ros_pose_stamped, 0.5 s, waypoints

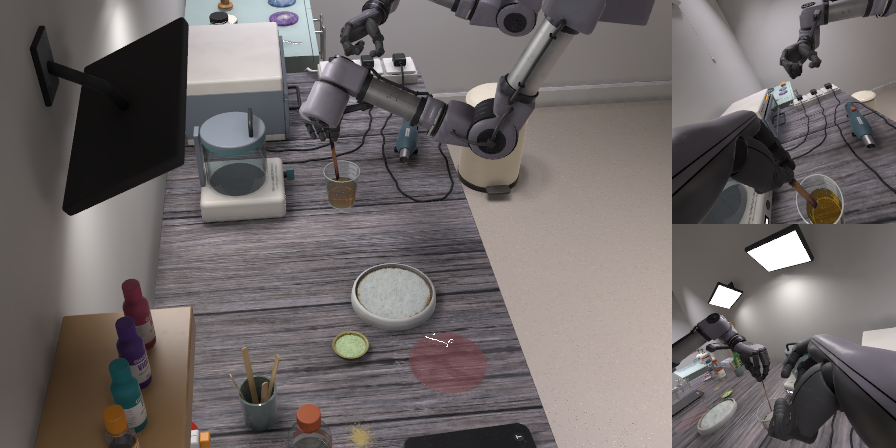R 475 -92 267, -38 78 -50, 81 54 22, 15, tips 16 25 108, 23 67 110, 5 43 74, -11 40 66, -27 38 59. L 494 127 195, -10 -28 -95, -52 83 -19, 0, tips 13 -40 124, 20 -48 125, 5 -52 126, -11 -47 122, -28 -49 109. Base. Camera 127 1530 1154, 19 -74 -64, -97 -25 -1
right_pose: {position: {x: 0.4754, y: -0.0925, z: 0.2674}, orientation: {x: -0.362, y: -0.787, z: -0.319, w: 0.385}}
right_gripper: {position: 0.0153}
right_thumb: {thumb_x: 0.0157, thumb_y: 0.0249, thumb_z: 0.1084}
right_index: {index_x: 0.0227, index_y: 0.0673, index_z: 0.1098}
right_middle: {middle_x: 0.0050, middle_y: 0.0432, middle_z: 0.0739}
right_ring: {ring_x: -0.0113, ring_y: 0.0401, ring_z: 0.0659}
right_little: {little_x: -0.0271, little_y: 0.0377, little_z: 0.0591}
left_pose: {position: {x: 0.4941, y: 0.1273, z: 0.1948}, orientation: {x: 0.263, y: -0.953, z: 0.125, w: 0.085}}
left_gripper: {position: 0.0000}
left_thumb: {thumb_x: 0.0132, thumb_y: -0.0399, thumb_z: 0.1242}
left_index: {index_x: 0.0205, index_y: -0.0481, index_z: 0.1249}
left_middle: {middle_x: 0.0050, middle_y: -0.0519, middle_z: 0.1256}
left_ring: {ring_x: -0.0108, ring_y: -0.0474, ring_z: 0.1218}
left_little: {little_x: -0.0284, little_y: -0.0487, little_z: 0.1094}
base: {forward: 0.0000, left: 0.0000, turn_left: 0.000}

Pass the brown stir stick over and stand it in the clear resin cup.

right_pose: {position: {x: 0.4755, y: -0.0925, z: 0.2675}, orientation: {x: -0.362, y: -0.787, z: -0.319, w: 0.385}}
right_gripper: {position: 0.0154}
right_thumb: {thumb_x: 0.0157, thumb_y: 0.0250, thumb_z: 0.1084}
right_index: {index_x: 0.0228, index_y: 0.0674, index_z: 0.1098}
right_middle: {middle_x: 0.0050, middle_y: 0.0435, middle_z: 0.0737}
right_ring: {ring_x: -0.0113, ring_y: 0.0401, ring_z: 0.0660}
right_little: {little_x: -0.0273, little_y: 0.0375, little_z: 0.0589}
left_pose: {position: {x: 0.4988, y: 0.1311, z: 0.1374}, orientation: {x: 0.265, y: -0.953, z: 0.126, w: 0.082}}
left_thumb: {thumb_x: 0.0152, thumb_y: -0.0454, thumb_z: 0.1226}
left_index: {index_x: 0.0205, index_y: -0.0442, index_z: 0.1234}
left_middle: {middle_x: 0.0050, middle_y: -0.0500, middle_z: 0.1246}
left_ring: {ring_x: -0.0111, ring_y: -0.0481, ring_z: 0.1219}
left_little: {little_x: -0.0282, little_y: -0.0487, little_z: 0.1094}
base: {forward: 0.0000, left: 0.0002, turn_left: 0.000}
